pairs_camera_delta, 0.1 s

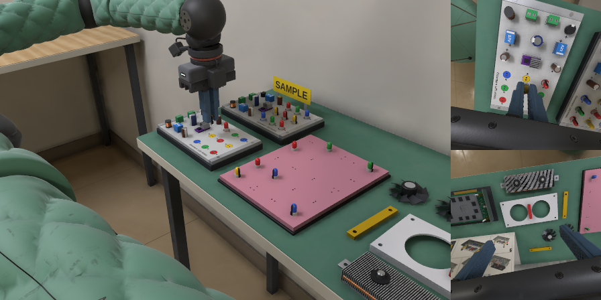R 321 -41 462, 5 86 50, -68 -34 65, 110. L -32 -75 931, 5 86 50, 80 -33 50, 8. Base. Camera 459, -5 -86 -50

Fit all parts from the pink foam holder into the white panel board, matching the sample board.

R: position x=+0 y=+0 z=+0 | L: position x=+0 y=+14 z=+9 rotation rx=+0.1 ry=+0.1 rz=-0.2 grip=-8 | base forward=+0 left=+0 turn_left=+0.0
